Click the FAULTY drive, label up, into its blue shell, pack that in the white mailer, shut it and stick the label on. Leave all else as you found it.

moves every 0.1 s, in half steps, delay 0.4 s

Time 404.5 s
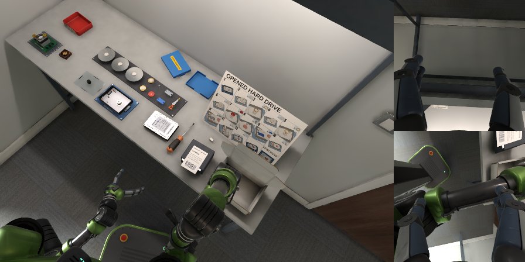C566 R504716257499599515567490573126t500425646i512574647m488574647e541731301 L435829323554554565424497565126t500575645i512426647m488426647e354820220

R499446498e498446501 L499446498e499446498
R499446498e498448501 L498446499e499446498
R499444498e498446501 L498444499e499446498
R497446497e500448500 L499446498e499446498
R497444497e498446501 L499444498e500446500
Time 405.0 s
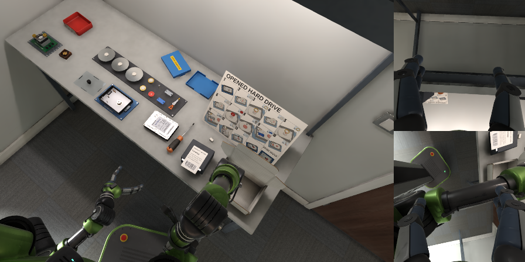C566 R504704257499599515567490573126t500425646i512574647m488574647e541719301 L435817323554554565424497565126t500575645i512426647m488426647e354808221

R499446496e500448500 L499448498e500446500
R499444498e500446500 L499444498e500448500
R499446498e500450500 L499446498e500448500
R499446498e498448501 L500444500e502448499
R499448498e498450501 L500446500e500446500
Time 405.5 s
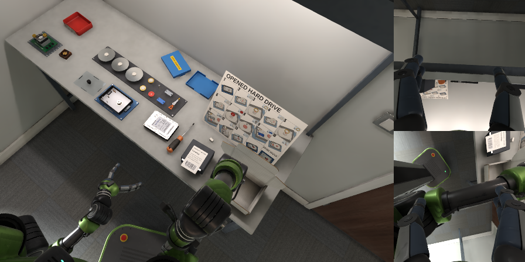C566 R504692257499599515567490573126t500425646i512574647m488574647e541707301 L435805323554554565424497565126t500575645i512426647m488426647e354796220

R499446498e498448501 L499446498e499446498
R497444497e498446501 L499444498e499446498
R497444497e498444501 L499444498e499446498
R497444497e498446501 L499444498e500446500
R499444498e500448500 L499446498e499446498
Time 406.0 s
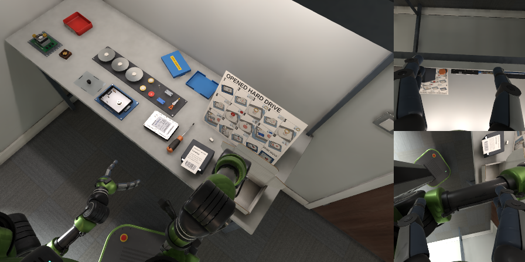C566 R504681257499599515567490573126t500425646i512574647m488574647e541696301 L435793323554554565424497565126t500575645i512426647m488426647e355784220

R499446498e500448500 L499446498e499446498
R499444498e500446500 L499444498e499446498
R499444496e500446500 L498444499e502446499
R499446496e500448500 L498446499e499446498
R499446496e498448501 L499446498e499446498
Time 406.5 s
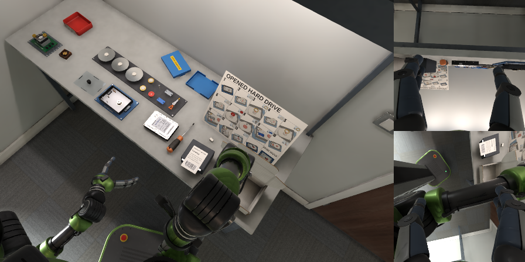C566 R504669257499599515567490573126t500425646i512574647m488574647e541684301 L435782323554554565424497565126t500575645i512426647m488426647e354772221

R499446498e498448501 L499444498e500446500
R498444499e498446501 L499444498e500446500
R498446499e498448501 L499444498e500446500
R497448497e498448501 L499448498e499446498
R499452496e500454500 L499452498e499446498
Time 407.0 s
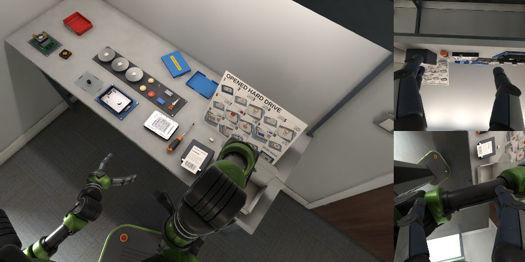C566 R504657257499599515567490573126t500425646i512574647m488574647e541672301 L435770323554554565424497565126t500575645i512426647m488426647e354760220

R499458496e500460500 L499458498e499446496
R499464498e500466500 L499464498e499456498
R499472498 L498472499e499468498
R499482498 L498482499e499482498
hold
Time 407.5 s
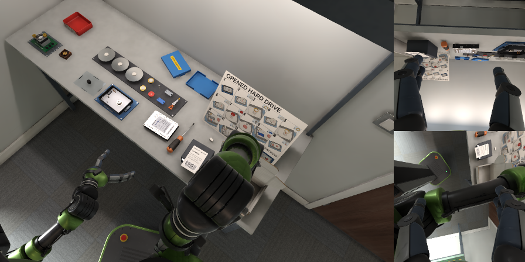C566 R504645257499599515567490573126t500425646i512574647m488574647e541660301 L435758323554554565424497565126t500575645i512426647m488426647e354748220

L499494498
R497496497
hold
hold
hold
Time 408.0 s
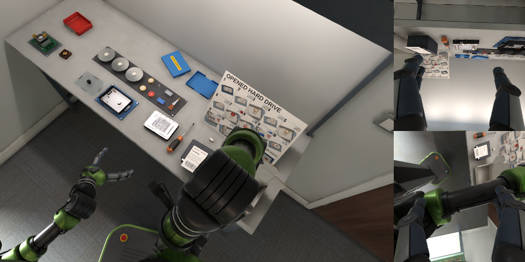C566 R504640257499599515567490573126t500425646i512574647m488574647e541655301 L435753323554554565424497565126t500575645i512426647m488426647e354741220

R499498498
B504502499
B511506496
B520511492
B528515489
B536519487
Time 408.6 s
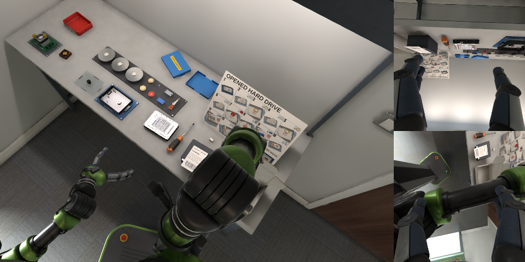C566 R504640257499599515567490573126t500425646i512574647m488574647e541655301 L435753323554554565424497565126t500575645i512426647m488426647e354741220

B542523485
B548526482
B552527480
B555529479
B558530478
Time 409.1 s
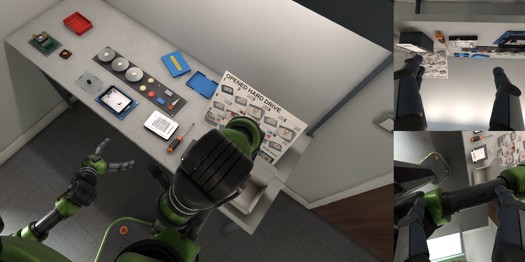C566 R502640267499599515569490571126t500425646i512574647m488574647e540655311 L435752335556554564426497567126t500575645i512426647m488426647e351741236

B559531478
B559531478
B557530479
B554528480
B550526481
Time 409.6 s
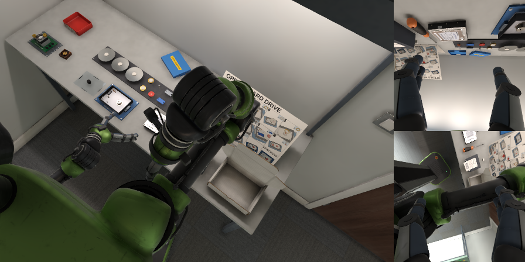C566 R498640294501599515575490566126t500425646i512574647m488574647e539655335 L436753367560554559432497573126t500575645i512426647m488426647e345741274

B545524483
B539521485
B532517488
B524513491
B516509494
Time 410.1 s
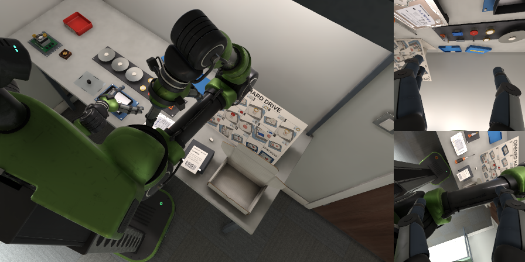C566 R496640324502599514580490560126t500425646i512574647m488574647e541655359 L440753401565554554438497578126t500575645i512426647m488426647e342741315

B508504497
hold
hold
hold
hold
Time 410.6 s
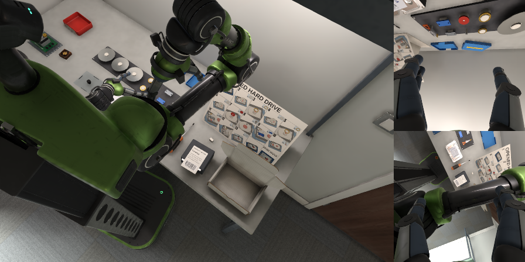C566 R496640339502599514582490556126t500425646i512574647m488574647e542654372 L443753418567554551441497581126t500575645i512426647m488426647e341741336

hold
hold
hold
hold
L505504490499506504500
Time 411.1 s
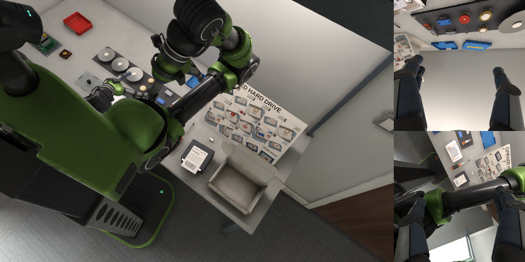C566 R496640337502599515582490556126t500425646i512574647m488574647e542655373 L444752417567554551441497581126t500575645i512426647m488426647e342741336

L512512486497512509500
L528526475491524517500
L539538463487534525500
L549546454486544531500
L551550447487552533500
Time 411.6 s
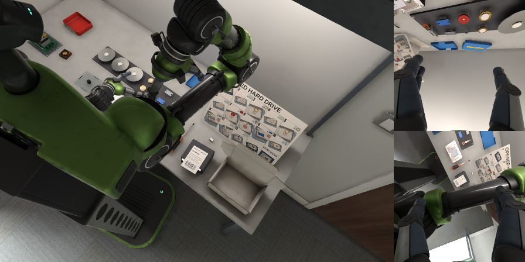C566 R496640338502599515582490556126t500425646i512574647m488574647e542655373 L444753418567554551442497581126t500575645i512426647m488426647e342741337

L552550445489556533500
L552550443491560532500
L549548441492562529500
L547548442494564529500
L547546442495564526500
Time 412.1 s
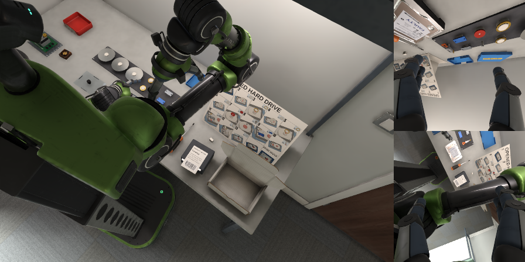C566 R496640338502599515582490556126t500425646i512574647m488574647e542655373 L452762409566570528465495594126t500575645i512426647m488426647e347744340

L545546443499566523500
L543544443499566519500
L538540447501562516500
L529530458502550512500
L521520471502534508500
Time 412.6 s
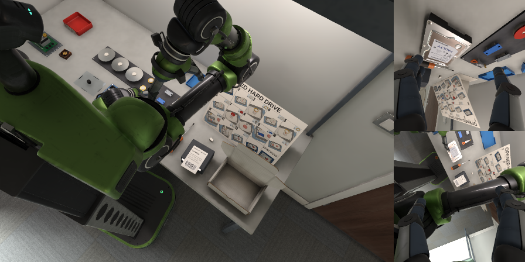C566 R496640338502599515582490556126t500425646i512574647m488574647e542655373 L463773396553585497512497599126t500575645i512426647m488426647e355747345

L510510484501520504500
hold
hold
hold
L498500499
